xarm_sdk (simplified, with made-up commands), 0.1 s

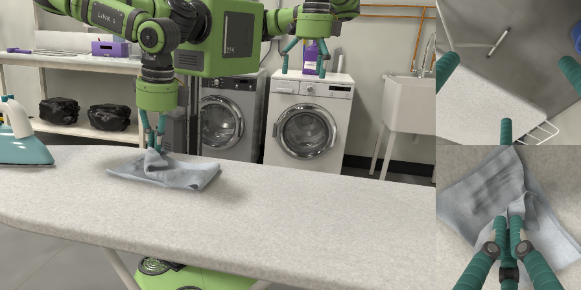R 255 -447 929, -10 3 -99, -28 96 6, 5. L 406 -76 1072, 0 0 -100, 0 100 0, 102. Camera 809 -921 1177, -60 74 -31, 77 64 4
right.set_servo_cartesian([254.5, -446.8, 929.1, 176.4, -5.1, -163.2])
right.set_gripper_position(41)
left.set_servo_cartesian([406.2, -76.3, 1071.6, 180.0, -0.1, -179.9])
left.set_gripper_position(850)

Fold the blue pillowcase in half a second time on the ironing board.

right.set_servo_cartesian([228.0, -458.3, 903.0, 176.4, -5.2, -163.3])
right.set_gripper_position(0)
left.set_servo_cartesian([406.2, -76.3, 1071.5, 180.0, 0.0, -179.9])
